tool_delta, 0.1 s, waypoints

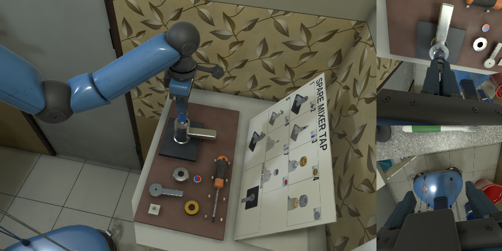R -130 644 10, 0 100 0, -16 0 -99, 94. L 0 605 527, 0 100 0, -20 0 -98, 9. Base. Camera 786, 2 80 60, 100 -3 0

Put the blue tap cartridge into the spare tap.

R500500500 L500500500500500500497 B500500500
